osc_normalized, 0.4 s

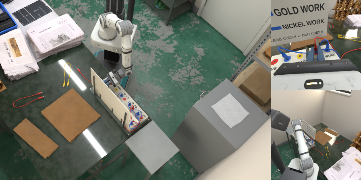R 548 117 112, 67 -67 -34, -71 -71 0, 11. Base. Camera 1517 449 1888, -50 -4 -87, -26 96 10

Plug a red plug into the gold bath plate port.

[0.002, 0.000, -0.031, 0.000, 0.000, 0.000, 0.91, 0.000, 0.000, 0.000]
